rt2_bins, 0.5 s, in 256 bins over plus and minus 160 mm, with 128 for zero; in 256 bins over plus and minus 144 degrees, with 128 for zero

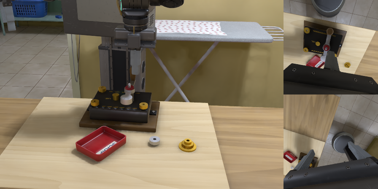R 457 -193 1138, 1 1 -100, -73 -68 -1, 110. L 506 235 1043, 1 0 -100, -13 99 0, 0. Base. Camera 1326 458 1390, -87 -22 -45, -25 97 1

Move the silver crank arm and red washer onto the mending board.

0 128 128 128 128 128 128 0 131 114 115 128 128 128 165 128 128 128
